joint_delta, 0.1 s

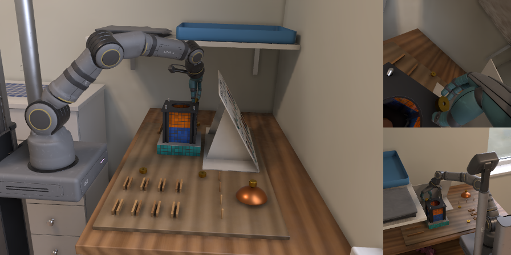R joints -1 37 44 73 0 51 -46, 479 337 996, 1 -2 -100, 19 98 -1, 32, tips 13 17 105, 20 62 106, 6 61 105. Torso joints 494. Base. Camera 551 -955 1344, -6 94 -34, 100 7 3

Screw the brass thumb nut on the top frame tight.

R459647551285477729269491t500506500i500494500m500495500 B500500500
